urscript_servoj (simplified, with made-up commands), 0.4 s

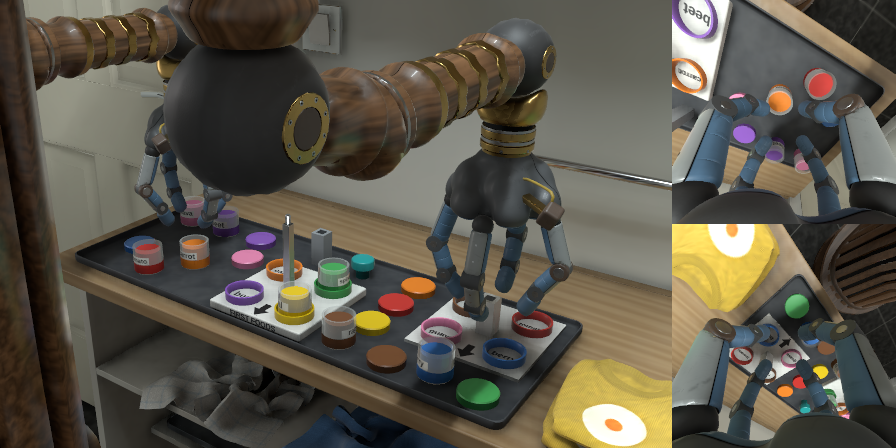R joints 15 -7 -8 99 -1 -92 -97, 481 -281 122, 0 0 -100, 0 100 0, 62, tips 0 -41 179, 41 0 179, 0 41 179, -41 0 179. L joints 2 3 -1 84 0 -87 -24, 558 251 91, 0 0 -100, -92 39 0, 63, tips 0 41 179, 41 0 178, 0 -41 178, -41 0 179. Torso joints 763. Base. Camera -342 -539 571, 80 46 -39, 50 -86 1
right: servoj([0.2573, -0.1252, -0.1389, 1.7337, -0.0177, -1.6093, -1.6906])
right: rq_move(174)
right: set_thumb([0.000, -0.041, 0.179])
right: set_index([0.041, 0.000, 0.179])
right: set_middle([0.000, 0.041, 0.179])
right: set_ring([-0.041, 0.000, 0.179])
left: servoj([0.0298, 0.0495, -0.0088, 1.4743, 0.0024, -1.5193, -0.4232])
left: rq_move(173)
left: set_thumb([0.000, 0.041, 0.179])
left: set_index([0.041, 0.000, 0.178])
left: set_middle([0.000, -0.041, 0.178])
left: set_ring([-0.041, 0.000, 0.179])
set_torso([0.763])
set_base([0.000, 0.000, 0.0000])

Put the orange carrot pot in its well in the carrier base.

right: servoj([0.2572, -0.1238, -0.1392, 1.7319, -0.0177, -1.6089, -1.6901])
left: servoj([0.0050, 0.0240, -0.0226, 1.4719, 0.0034, -1.4920, -0.2065])
